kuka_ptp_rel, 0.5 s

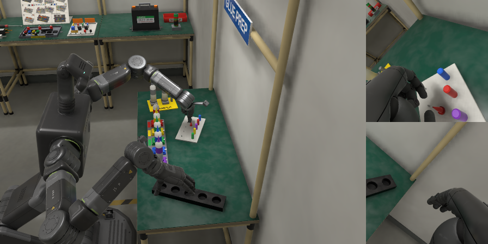R joints 126 81 -86 115 88 -83 29, 451 -368 1022, 0 0 -100, 100 9 0, 96, tips 15 -12 123, 21 106 124, 4 106 125, -13 107 122, -28 104 102. L joints 112 37 -120 82 71 -88 123, 599 335 800, 0 0 -100, -24 -97 0, 11, tips 18 -28 107, 18 -65 108, 6 -43 74, -10 -40 66, -21 -39 60. Torso joints 180. Base. Camera 401 -1154 1898, 8 80 -60, 99 -10 0

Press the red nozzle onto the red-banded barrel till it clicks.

R: PTP_REL {A1 -0.01, A2 -0.04, A3 -0.01, A4 -0.05, A5 -0.01, A6 0.01, A7 -0.01}
L: PTP_REL {A1 -2.03, A2 -0.25, A3 0.09, A4 -0.96, A5 -0.89, A6 1.69, A7 0.15}
L: GRIP(10.9)
